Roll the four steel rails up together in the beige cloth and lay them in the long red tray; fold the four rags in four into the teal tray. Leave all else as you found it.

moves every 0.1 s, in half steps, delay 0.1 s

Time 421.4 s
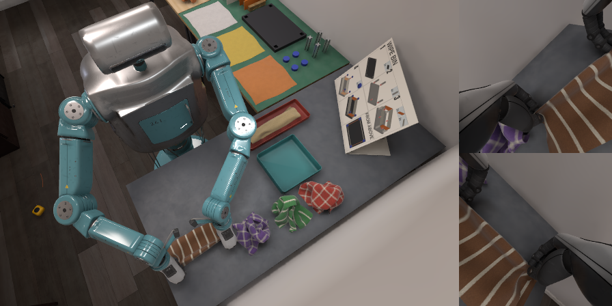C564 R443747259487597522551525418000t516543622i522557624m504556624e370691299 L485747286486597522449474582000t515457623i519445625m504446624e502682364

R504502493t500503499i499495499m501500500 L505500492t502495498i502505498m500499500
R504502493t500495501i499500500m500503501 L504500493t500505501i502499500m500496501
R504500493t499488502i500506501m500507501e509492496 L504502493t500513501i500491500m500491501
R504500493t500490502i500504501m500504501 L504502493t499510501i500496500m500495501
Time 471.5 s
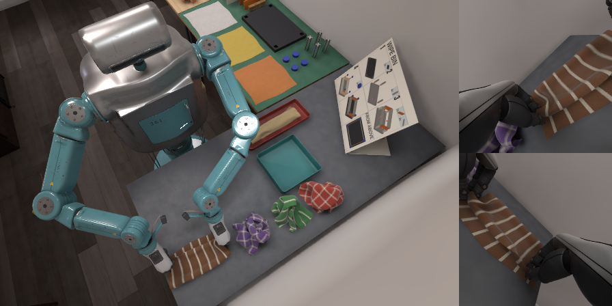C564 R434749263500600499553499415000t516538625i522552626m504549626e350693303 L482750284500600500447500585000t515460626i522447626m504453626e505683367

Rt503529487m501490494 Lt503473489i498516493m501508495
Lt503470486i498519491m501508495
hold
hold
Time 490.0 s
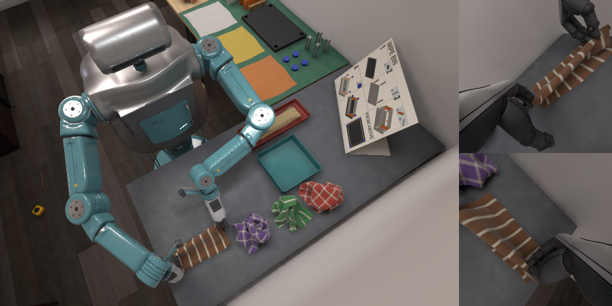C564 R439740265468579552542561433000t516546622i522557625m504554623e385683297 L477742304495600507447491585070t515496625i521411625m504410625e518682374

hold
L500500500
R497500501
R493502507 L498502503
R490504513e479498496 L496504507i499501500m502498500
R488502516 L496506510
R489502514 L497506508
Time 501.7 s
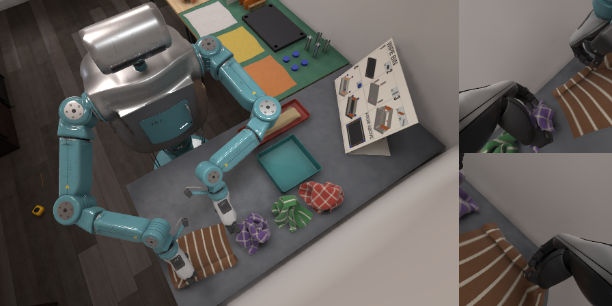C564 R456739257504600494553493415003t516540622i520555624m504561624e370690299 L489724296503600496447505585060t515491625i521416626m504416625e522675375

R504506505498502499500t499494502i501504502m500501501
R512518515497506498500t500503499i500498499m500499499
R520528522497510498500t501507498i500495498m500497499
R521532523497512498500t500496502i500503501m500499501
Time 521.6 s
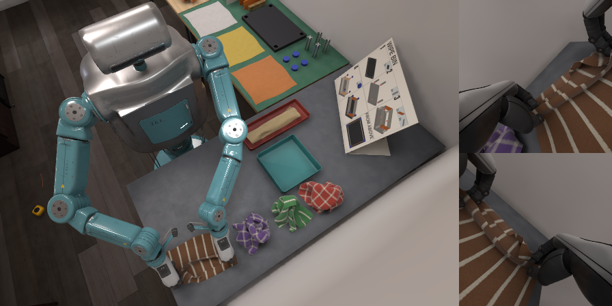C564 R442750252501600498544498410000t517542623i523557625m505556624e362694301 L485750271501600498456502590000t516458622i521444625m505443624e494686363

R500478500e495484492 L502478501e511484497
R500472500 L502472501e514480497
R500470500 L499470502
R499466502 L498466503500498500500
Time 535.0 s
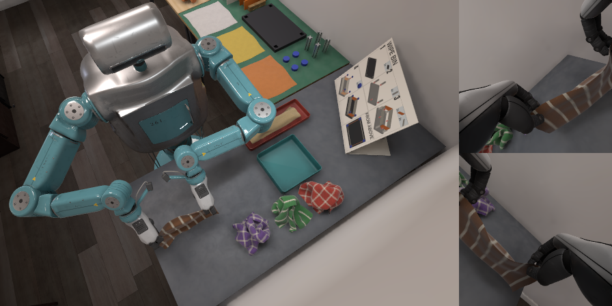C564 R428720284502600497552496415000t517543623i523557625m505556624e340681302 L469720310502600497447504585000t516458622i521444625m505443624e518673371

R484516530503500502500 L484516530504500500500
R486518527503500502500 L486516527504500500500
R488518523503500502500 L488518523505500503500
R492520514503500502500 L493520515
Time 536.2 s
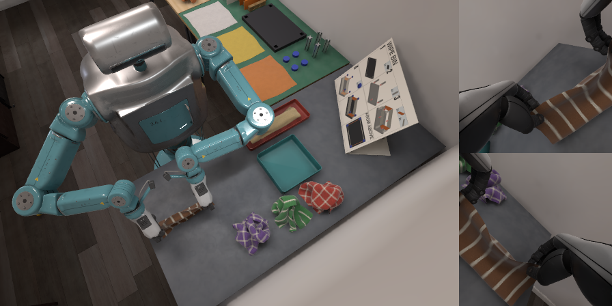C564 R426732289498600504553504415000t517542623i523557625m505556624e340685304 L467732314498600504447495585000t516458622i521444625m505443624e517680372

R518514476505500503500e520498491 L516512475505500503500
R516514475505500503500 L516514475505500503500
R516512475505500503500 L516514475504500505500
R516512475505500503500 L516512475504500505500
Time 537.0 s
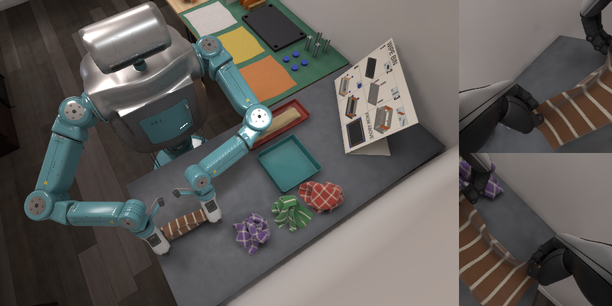C564 R433738277492599513552515416000t517542623i523557625m505556624e351687300 L474738303492599513448485584000t516458622i521444625m505443624e515680371

R517506473505500503500 L517506473505500503500
R517508473505500503500 L517508473505500503500
R517508473505500503500 L517508473505500503500
R517508473505500503500 L517508473503500502500
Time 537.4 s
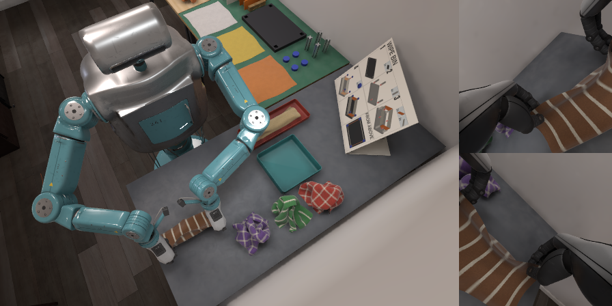C564 R436740272489598517552520417000t517542623i523557625m505556624e358688299 L477740297490598518448479583000t516458622i521444625m505443624e512680369

R519508474503500502500 L517508473502500504500
R517508473503500502500 L519508474502500504500
R517508473503500502500 L517508473503500502500
R517508473 L517508473
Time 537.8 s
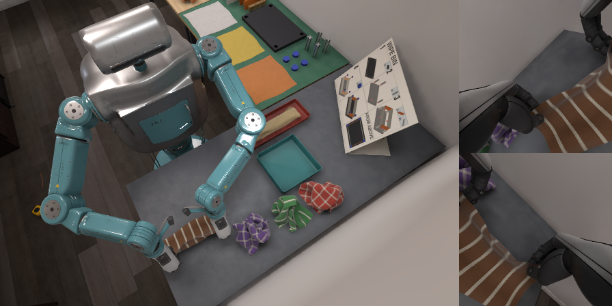C564 R440741267487597520551524418000t517542623i523557625m505556624e363688298 L481741292487597520449476583000t516458622i521444625m505443624e509681367

R517508473500500500500 L516508475
R516508475500500500500 L518510476500500500500
R515508476502500501500 L515510476502500501500
R510506485 L510506485
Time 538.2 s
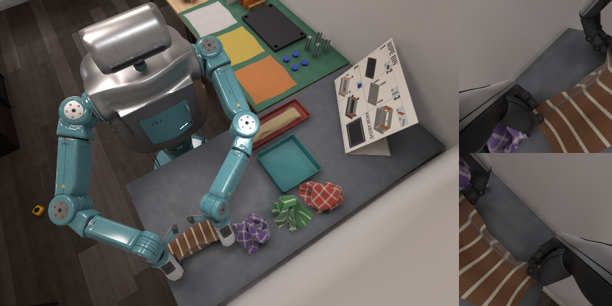C564 R444743260487597522551526418000t517542623i523557625m505556624e370688298 L485743286487597522449474582000t516458622i521444625m505443624e502681364

hold
hold
hold
hold
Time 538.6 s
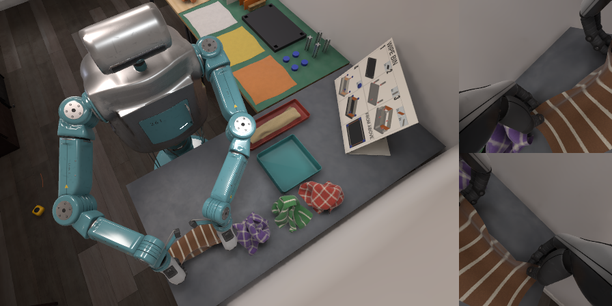C564 R444743259487597522551526418000t517542623i523557625m505556624e371688298 L485744285486597522449474582000t516458622i521444625m505443624e501681364

R501504498495500497500 L502504497495500497500
R503508495492500495500 L501508494492500495500
R501510494492500495500 L501510494492500495500
R501512494492500495500 L503510495492500495500
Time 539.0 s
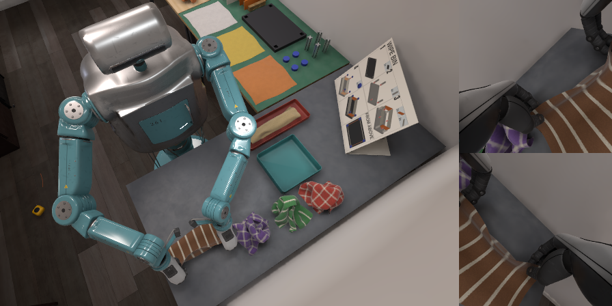C564 R445745258489598518552521417000t517542623i523557625m505556624e370689298 L486745284489598519448478583000t516458622i521444625m505443624e502682364

R501512494490500494500 L503512495490500494500
R502510497492500495500e490500501 L502510497492500495500
R501506498495500497500 L501506498495500497500
hold
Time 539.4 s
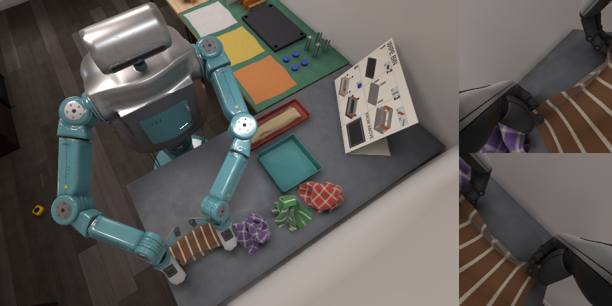C564 R445747257492599512552514416000t517542623i523557625m505556624e368690299 L486747282493599512448485584000t516458622i521444625m505443624e503683365

hold
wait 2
R502500497498500499500 L502500497498500499500
R503500495497500498500t500515494i498488495m500496498 L504500493497500498500t501486495i499510496m500505498
R504500493495500497500t499501499i498497498m499501500 L504500493495500497500t500499500i500502499m500499500
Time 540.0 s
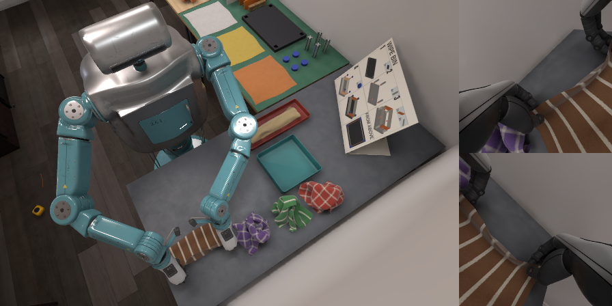C564 R446747256493599511553513416000t517542623i523557625m505556624e368690299 L487747282493599511448487584000t516458622i521444625m505443624e503683365

R504500493495500497500t498493501i499502500m499504501 L503500495495500497500t499508502i500497501m500497501
R504500493495500497500t498486502i499507500m500508501 L505500496495500497500t499513502i500492501m500493501
R503500495497500498500t499489502i500505501m500505501 L504500493495500497500t499511502i500494501m500496501
R504500493495500497500t500489501i500508500m500507500 L505500492495500497500t500510501i500492500m500493500
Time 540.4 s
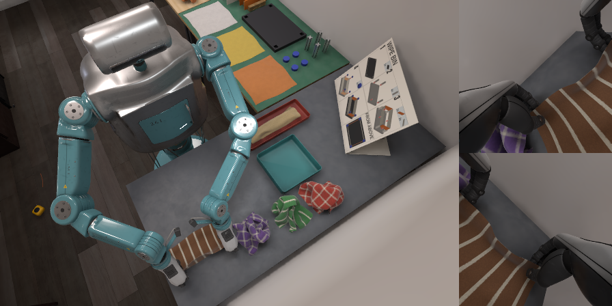C564 R447747255495600508553509415007t515537623i521559625m504560625e368690299 L488747281495600508447491585008t515464624i521441625m504440625e503683365

R505500492493500496500t500497500i500502500m500502500 L505500492495500497500t500502500i500499500m500499500
R506498490493500496500t500495500i500506500m500506500 L506500490493500496500t500505500i500495500m500494500
R507498488493500496500t500498500i500502500m500502500 L506498490492500495500t500501500i500499500m500499500e501494498
R507498488492500495500t500494500i500506500m500506500 L506498490492500495500t500506500i500494500m500494500
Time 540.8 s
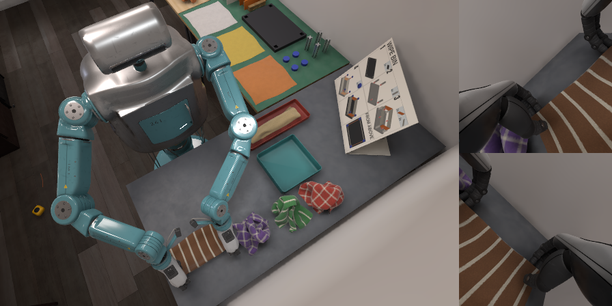C564 R448747253498600504553504415022t515528624i521565625m504566625e368691299 L489747279498600504447496585021t515471625i521435626m504435625e503684365

R507498488492500495500t500498500i500502500m500502500 L507496488492500495500t500501500i500499500m500499500
R506494490493500496500t500494500i500505500m500505500 L506494490493500496500t500506500i500494500m500494500
R507490493493500496500t500498500i500502500m500502500 L505490492495500497500t500502500i500499500m500499500
R504486493495500497500t500495500i500505500m500505500 L505486492495500497500t500506500i500494500m500494500
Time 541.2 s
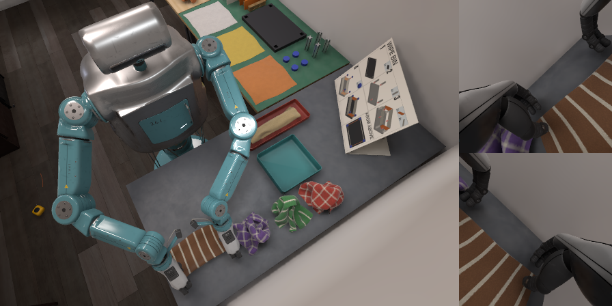C564 R449746250501600498553498415031t515524624i521570625m504570625e368691299 L490746276502600498447502585030t515475625i521431626m504431625e503683365

R503482495497500498500t500498500i500502500m500502500 L503482495t500501500i500499500m500499500
R502478497497500498500t500495500i500504500m500504500 L502480497497500498500t500506500i500494500m500495500
R502480497497500498500i500503500m500503500 L502480497t500504500i500496500
R499488497 L502488497498500499500
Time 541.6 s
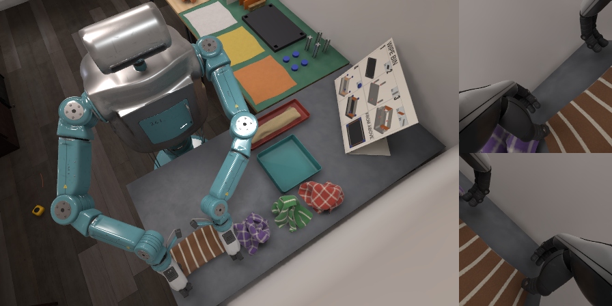C564 R450742249503600494553493415041t515519624i521575625m504575625e367690299 L491742275504600495447506585040t515481625i521425626m504426625e504681365

R499496497
L500500500m500499500
hold
R499496502500498500500t500499500i500501500m500501500 L499496502500502500500t500502500i500499500m500498500
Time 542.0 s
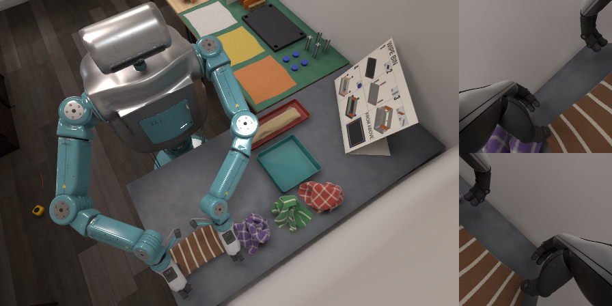C564 R450741249504600494553493415045t515517624i521577625m504577625e367690299 L492741274504600494447507585045t515483625i521423626m504423625e504681365

R484472507500492500500 L496484502500510500500
R468446510500486500500t501498500i500502500m500502500 L493468503500522500500t500502500i500498500m500498500
R461438513500484500500m500502500 L488464504500528500500t500502500
R462444516500482500500t500498500i500502500m500502500 L485468505500530500500i500498500m500498500
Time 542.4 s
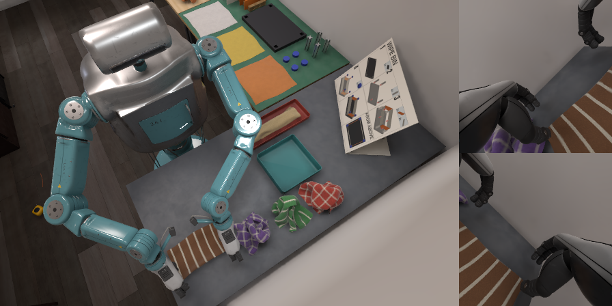C564 R446733250504600494559492419047t515516624i521578625m504578625e359686298 L490737275503600494457507590048t515485625i521422626m504421626e509678367

R465456518501484498500t500498500 L481476504500530500500t500502500i500498500
R467468522501486498500i500502500m500501500 L478486505502532501500t500502500i500498500m500498500e518488509
R469478523500486500500 L472494506502536501500i500498500e515490507
R469484523498486499500t500499500m500501500 L472496506502536501500t500502500i500498500m500498500
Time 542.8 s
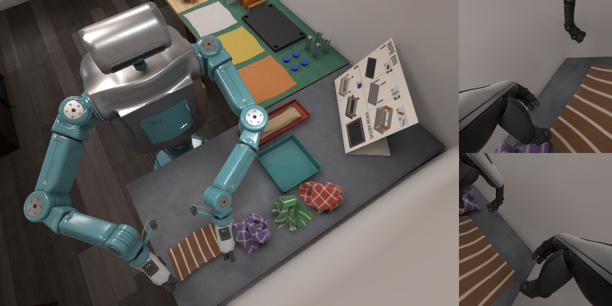C564 R438724255506600494567492427051t515514624i521580625m504580625e349682299 L486732276502600494479507598052t515487625i521420626m504419626e513676369

R470486526499488497500t500499500 L471498508502536501500t501502500i500498500
R470486526499488497500i500501500m500501500 L471500508500536500500t501502500i500498500m500498500
R470486526499488497500t500499500 L471500508501536498500t500502500i500498500m500498500
R471488524499488497500t500498500m500501500e458478514 L470498507503536499500t500503500i500498500m500498500
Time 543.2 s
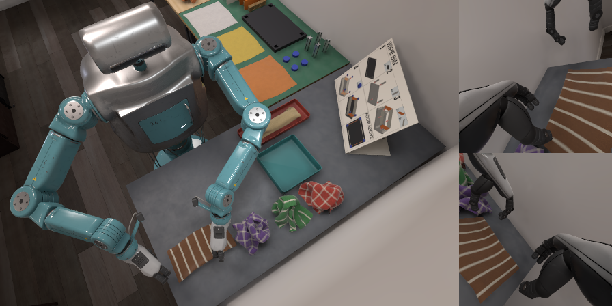C564 R432721260508599493574489434053t515513624i521581625m504581625e340680302 L480732278501600494506506600056t515489625i521417626m504417626e514676369

R468488525499486497500 L468498506502536501500i500498500m500498500
R470486526499486497500i500501500m500501500 L470498507502536501500t500503500i500498500m500498500
R470486526498488499500m500501500 L471500508502538501500m500498500
R471486524498488499500t500499500i500501500m500501500 L471500508502538501500t500502500i500498500m500497500
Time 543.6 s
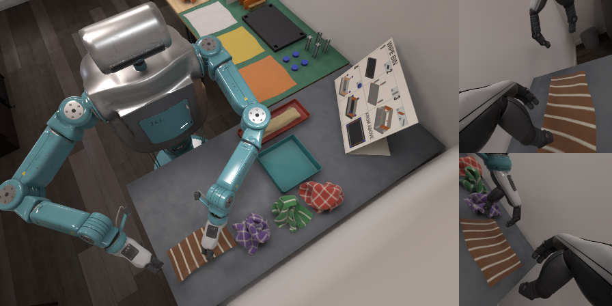C564 R426718266511599493580487441055t515512624i521582625m504582625e331675306 L473732279499600495533505594061t515491625i521415626m504415625e513677369

R471486524499488497500m500501500 L470500507501536498500t500502500m500498500
R471486524499488497500t500499500i500501500m500501500 L470500507501536498500t500502500i500497500m500498500
R468486525499488497500m500501500 L470498507502536501500t500502500
R470486526499486497500t500499500i500502500m500501500 L470498507502536501500t500503500i500497500m500498500
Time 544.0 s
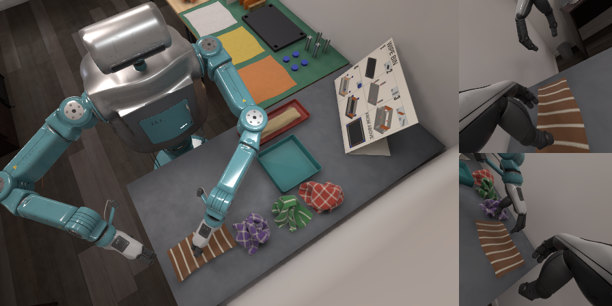C564 R419715271513599492584485449057t515511624i521582625m504583625e323671311 L467732281499600497557504582066t515493625i521413626m504413625e509678367

R470486526498486499500m500501500 L470498507501538498500t500502500m500498500
R471488524500488500500t500499500m500501500 L470500507501538498500t500502500i500498500m500497500
R471488524501488498500t500499500m500501500 L471500508501536498500m500498500e467494482
R472488523499488497500 L474500507501534498500e466488483
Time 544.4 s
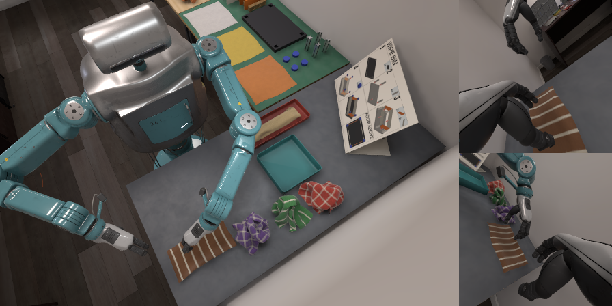C564 R413712276515599493589484457059t515510624i521584625m504584625e316666317 L460731283498600498577503563071t515496625i522410626m504410625e502679364

R482492514 L483498504500522500500t500501500e475490487
R494496506 Le492496495
hold
hold
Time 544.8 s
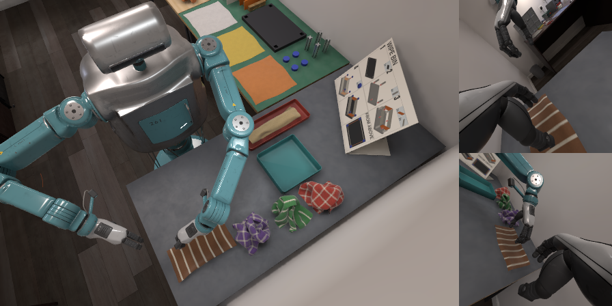C564 R410711279516598493590482461059t515510624i521584625m504584625e314664319 L457731283498600499585503553072t515496625i522410626m504410625e499678362

hold
B509500500
R500500500500498500500 B521501500
R503504495 B527501500
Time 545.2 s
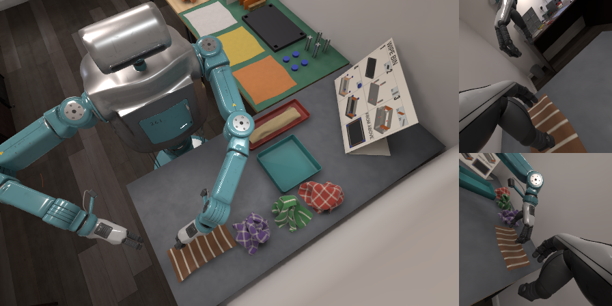C564 R410710278516598493590482461059t515510624i521584625m504584625e315664318 L457731283498600498585502553072t515497625i522410626m504410625e500677361

B522500501
hold
hold
hold
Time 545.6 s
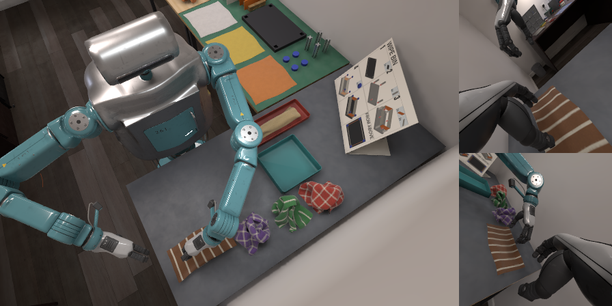C564 R416711270516598493591483462059t515510624i521584625m504584625e319665311 L463731275498600499585502553072t515497625i522410626m504410625e505677354

hold
hold
hold
hold
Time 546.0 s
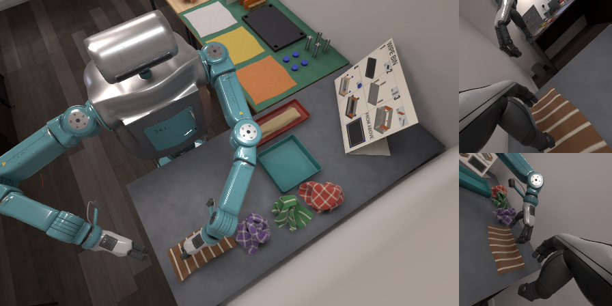C564 R415711271516598493591482462059t515510624i521584625m504584625e319665311 L463731275498600499585502553072t515497625i522410626m504410625e505678354

hold
L500528500
L499556502500502500500
L499570502
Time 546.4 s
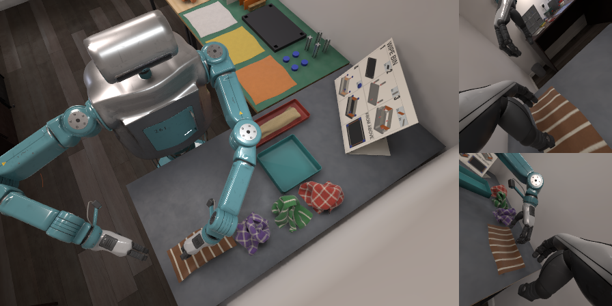C564 R415711271516598493591482462059t515510624i521584625m504584625e319665311 L463735276498600499585502553072t515497625i522410626m504410625e503681354

L500566500500502500500
L499550502
L499534502
L500526500
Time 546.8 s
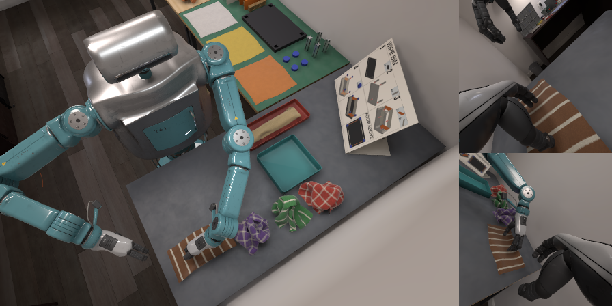C564 R415711271516598493591482462059t515510624i521584625m504584625e319665311 L462747276498600499586503552072t515497625i522410626m504410625e498686354

L501520498
hold
L500506500
hold
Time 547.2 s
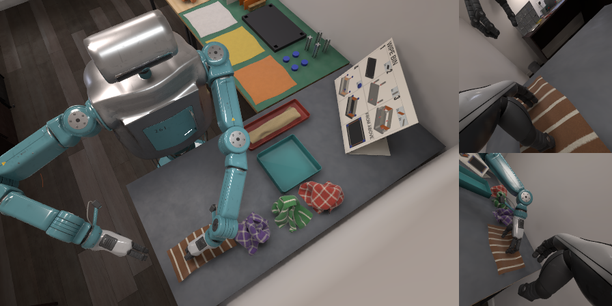C564 R415711271516598493591482462059t515510624i521584625m504584625e319664311 L462750276498600499586502552073t515497625i522410626m504410625e495686354

L502506501
Lt500497500i500502500m500502500
Lt500495500
Lt500487500i499508500m500505499
Lt501478499i499513500m500507499
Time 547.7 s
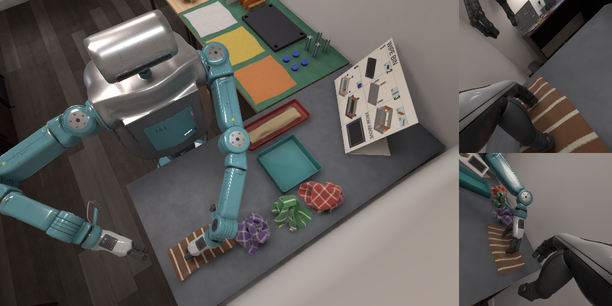C564 R415711271516598493591482462059t515510624i521584625m504584625e319665311 L462750276498600499586502552071t515497624i521412626m504411625e495686354

Lt501478499i499513499m500508499
Li500509499m500508500
Li500505499m500507500
Lt500501500i501500500m500503500
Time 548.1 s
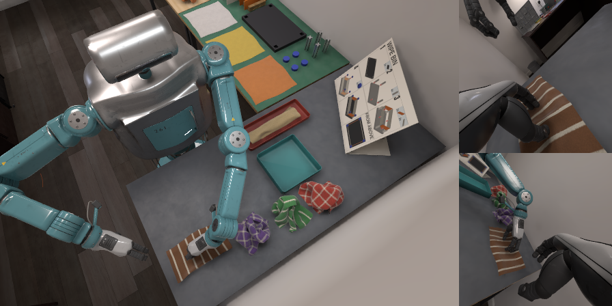C564 R415711271516598493591482462059t515510624i521584625m504584625e319665311 L463750276499600499586502552039t516477624i521425625m504420624e495686354

Lt500510501i500494501m500497501
Lt499515501i500490501m500493501
Lt500515501i500491501
Lt500514500i500495500m500496500
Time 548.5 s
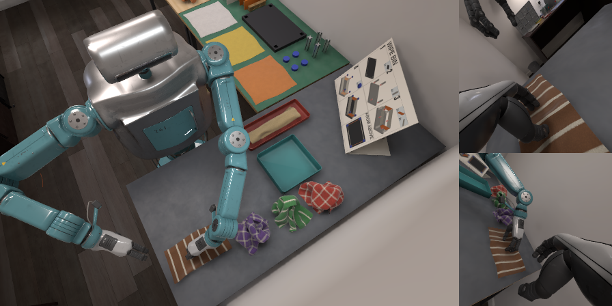C564 R415711271516598493591482462059t515510624i521584625m504584625e319665311 L462750275498600499586502552050t515483624i521419626m504418625e495686354

Lt500511500
Lt500509500
Lt500505500i500501500m500502500
Lt501500500i500500499m500501500
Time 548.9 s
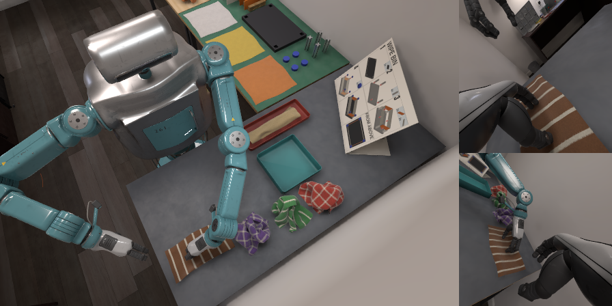C564 R415711271516598493591482462059t515510624i521584625m504584625e319665311 L462750275498600499586502552063t515494624i521416626m504416625e495686354

Lt501490500i500504500m500502500
Lt501482499i500508499m500504499
Lt501475498i500512499m500506499
Lt502476497i500513499m500508499
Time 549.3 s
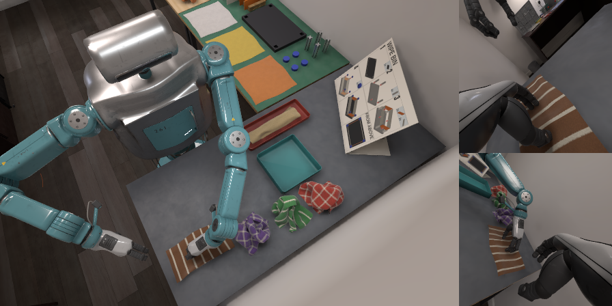C564 R415711271516598493591482462059t515510624i521584625m504584625e319665311 L463750276499600499586502552050t515485624i521422625m504419625e495686354

Lt500505501i500497501m500501501
Lt499515502m500499501
Lt499520502i500490501m500497501
Lt499516501
